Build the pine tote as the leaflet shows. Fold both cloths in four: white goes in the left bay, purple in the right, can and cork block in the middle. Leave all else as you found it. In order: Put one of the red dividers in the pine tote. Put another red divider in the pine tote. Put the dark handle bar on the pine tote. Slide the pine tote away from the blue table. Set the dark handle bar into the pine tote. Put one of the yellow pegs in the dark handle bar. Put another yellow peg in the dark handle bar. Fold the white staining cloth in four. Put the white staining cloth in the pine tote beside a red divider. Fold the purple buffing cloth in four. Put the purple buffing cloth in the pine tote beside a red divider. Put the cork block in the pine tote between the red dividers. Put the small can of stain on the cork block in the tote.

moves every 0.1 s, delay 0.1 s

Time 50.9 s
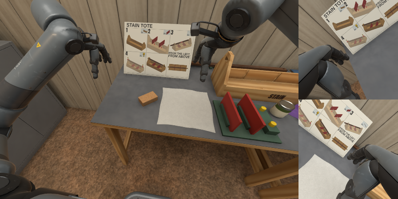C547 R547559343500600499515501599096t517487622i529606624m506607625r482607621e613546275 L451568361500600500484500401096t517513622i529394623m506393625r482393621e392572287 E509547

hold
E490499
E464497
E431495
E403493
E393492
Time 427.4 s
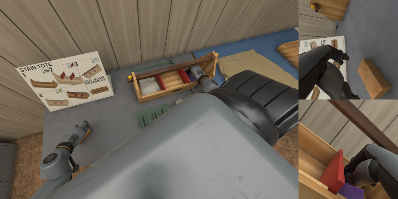C565 R571672387482581556477441577000t516543623i524553625m506550624r486543557e574613264 L403669282447577535445500417096t517513621i529394623m506393625r487460567e403587170 E464564

Rt500501499m500501500r500498504
Rt500503499m500499500r500498505
Ri500497499
Rr500500501
hold
hold
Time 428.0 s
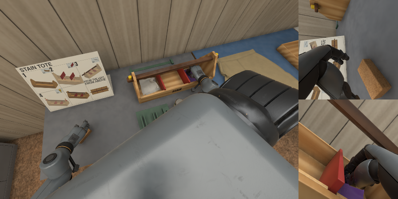C565 R571672387482581556477441577000t516542624i524553625m506551624r487541562e574613264 L403669282447577535445500417096t517513621i529394623m506393625r487460567e403587170 E464564

hold
Rr500500501
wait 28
Ri500498500
hold
Rt500503499i500498499
hold
Rr500500501
hold
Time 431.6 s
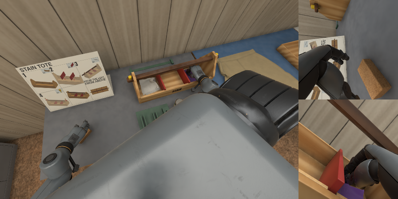C565 R571672387482581556477441577000t516542623i524553625m506551624r487541563e574613264 L403669282447577535445500417096t517513621i529394623m506393625r487460567e403587170 E464564

hold
Rr500500499
Ri500497499
hold
hold
hold
hold
hold
hold
hold
Rt501504498
hold
Rt501504499
hold
Rr500500499
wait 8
Ri500498499
hold
hold
hold
hold
hold
hold
hold
R505493491502499500500t500502499i500498500 L501512497501501500500
R510487483503499501500t500497499i500503500m500505500r500500502 L502524495
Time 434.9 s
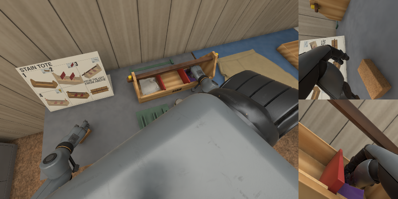C565 R571672387482581556476441577000t517542623i524553625m506551624r487541561e575613262 L403669282447577536444500417096t517513621i529394623m506393625r487460567e405589169 E464564

R513484478503500501500t500489500i501511501m500511500r500499504e501496477 L502525495
R514483477503500501500t500486500i501510500m500513500r500499505e501495477 L501520498
R516484477502500501500i501509500 L500519500
R518482478m500505500 L500517500
R518480477498500500500t500498500 L500510500
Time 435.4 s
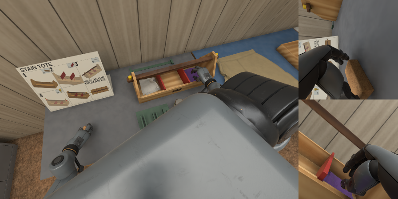C565 R579663375481578560477437574019t517529623i525565625m506564624r487540566e578609250 L404682280447577536444500417096t517513621i529394623m506393625r487460567e417599169 E464564

R519478476496500499500t500500501i500500499
R519476474495500498500i500499500
R518475474494500498500
R517475474493500498500
R515477477493500498500
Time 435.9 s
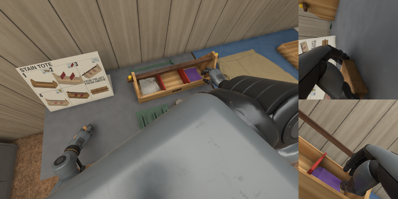C565 R589651361484583553475445580020t516528624i525565625m506565624r487540566e591593236 L404684280447577536444500417096t517513621i529394623m506393625r487460567e418599169 E464564

R510486486
R503495495
hold
hold
hold
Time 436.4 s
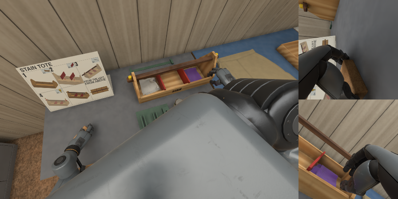C565 R592646356485586548475449582020t516528624i525565625m506565624r487540566e594588233 L404684280447577536444500417096t517513621i529394623m506393625r487460567e418599169 E464564

hold
R500500500499500500500
hold
hold
hold
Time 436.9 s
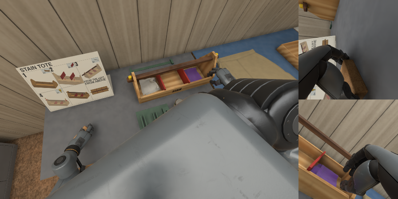C565 R592646356485587548475450583020t516528624i525565625m506565624r487540566e595587233 L404684280447577536444500417096t517513621i529394623m506393625r487460567e418599169 E464564

hold
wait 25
Lt500488502i499509501m500505500
hold
Lt500490501i499507500m500505500
Lt500499501i500500501m500505500
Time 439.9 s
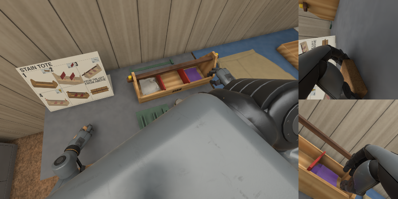C565 R592646356485587548475450583020t516528624i525565625m506565624r487540566e595587233 L404684280447577536444500417089t517504623i528400624m506397624r487460567e418599169 E464564

Li500500501m500505500
Lm500505500
Lt500497501m500501500
Lt501490501i500505501m500502500r500500499
Lt501483502i499508501m500505500r500500497
Lt501481502i499510502m500508500
L500493501m500509501r500500497
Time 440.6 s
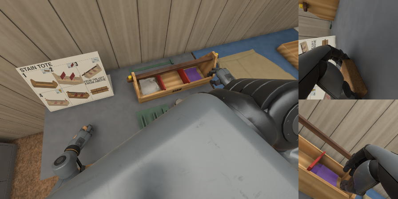C565 R592646356485587548475450583020t516528624i525565625m506565624r487540566e595587233 L404684280447577536444500417087t516504623i528400624m506401624r487460565e417599169 E464564

L501480501r500500497
L508472504r500500497
L519470509500499500500m500508500r500500497
L528472514
L534474517500499500500r500499497
